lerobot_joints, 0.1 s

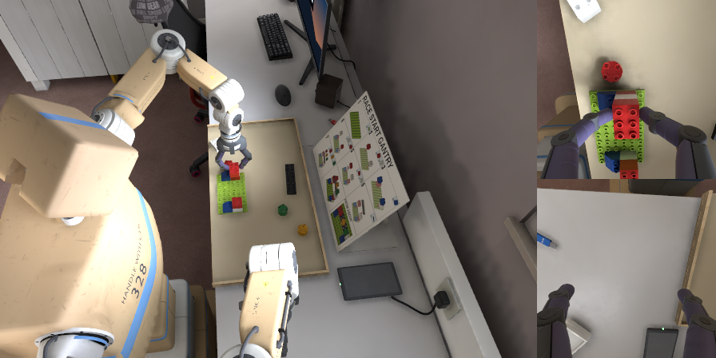R joints 105 12 -99 94 -83 12 82, 390 -123 153, 0 0 -100, 0 100 0, 126, tips 0 -74 146, 0 74 147. L joints 113 65 -128 115 -69 0 -43, 317 419 72, 0 0 -100, 100 -1 0, 29, tips 0 23 145, 0 -23 145. Torso joints 442. Base. Camera 333 -420 1110, 7 59 -80, 99 -12 -1
{"right_j1.pos": 105.2, "right_j2.pos": 11.7, "right_j3.pos": -98.8, "right_j4.pos": 94.0, "right_j5.pos": -83.1, "right_j6.pos": 12.3, "right_j7.pos": 82.1, "right_grip.pos": 100, "right_thumb_x.pos": 0.0, "right_thumb_y.pos": -74.4, "right_thumb_z.pos": 146.1, "right_index_x.pos": 0.0, "right_index_y.pos": 73.6, "right_index_z.pos": 146.7, "left_j1.pos": 113.2, "left_j2.pos": 65.0, "left_j3.pos": -128.0, "left_j4.pos": 115.1, "left_j5.pos": -69.3, "left_j6.pos": 0.1, "left_j7.pos": -43.2, "left_grip.pos": 23, "left_thumb_x.pos": 0.0, "left_thumb_y.pos": 22.8, "left_thumb_z.pos": 144.8, "left_index_x.pos": 0.0, "left_index_y.pos": -23.0, "left_index_z.pos": 145.4, "t1.pos": 441.9, "forward.pos": 0.0, "left.pos": 0.0, "turn_left.pos": 0.0}

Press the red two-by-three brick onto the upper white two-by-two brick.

{"right_j1.pos": 105.2, "right_j2.pos": 11.8, "right_j3.pos": -98.8, "right_j4.pos": 94.2, "right_j5.pos": -83.1, "right_j6.pos": 12.2, "right_j7.pos": 82.2, "right_grip.pos": 100, "right_thumb_x.pos": 0.0, "right_thumb_y.pos": -74.4, "right_thumb_z.pos": 146.1, "right_index_x.pos": 0.0, "right_index_y.pos": 73.6, "right_index_z.pos": 146.8, "left_j1.pos": 114.2, "left_j2.pos": 65.2, "left_j3.pos": -127.6, "left_j4.pos": 115.9, "left_j5.pos": -70.5, "left_j6.pos": 0.7, "left_j7.pos": -42.6, "left_grip.pos": 31, "left_thumb_x.pos": 0.0, "left_thumb_y.pos": 29.8, "left_thumb_z.pos": 145.8, "left_index_x.pos": 0.0, "left_index_y.pos": -29.0, "left_index_z.pos": 146.4, "t1.pos": 442.0, "forward.pos": 0.0, "left.pos": 0.0, "turn_left.pos": 0.0}
